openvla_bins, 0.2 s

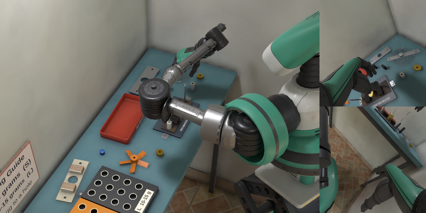R 466 98 1944, 0 71 70, -99 -12 12, 96, tips 15 -12 123, 21 106 124, 4 106 125, -12 107 122, -28 104 102. L 98 -124 1807, -1 71 70, 91 30 -29, 20, tips 15 -30 125, 23 -64 125, 6 -64 125, -10 -41 66, -21 -39 60. Base. Camera 2123, 0 -71 -70

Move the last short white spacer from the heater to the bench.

128 128 128 128 128 128 255 128 128 128 128 128 128 128 128 128 128 128 128 128 128 128 113 148 100 128 128 128 52 128 128 128 128 128 128 128 128 128 128 128 128 128 128 128 128 128 128
